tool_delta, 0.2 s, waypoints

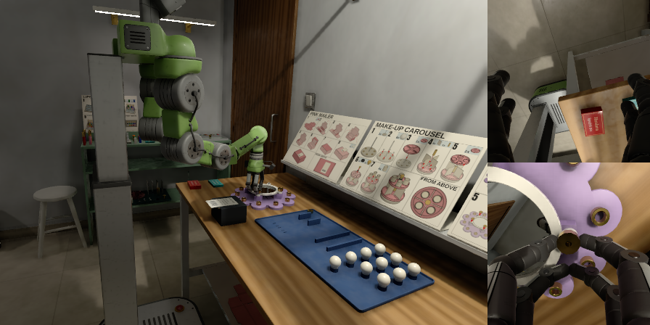R 69 474 1331, 0 100 0, -37 0 -93, 20, tips 18 -18 147, 18 18 146, -18 6 143, -18 -6 143. L -337 389 1698, 0 100 0, 99 0 11, 126, tips 18 74 147, 18 -74 147, -18 -74 147, -18 74 147. Base. Camera 539, 1 25 97, 100 -4 0

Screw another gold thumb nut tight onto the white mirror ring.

R503492501501500563485t500512495i500484494m500495498r500505498 L500500500500500500500
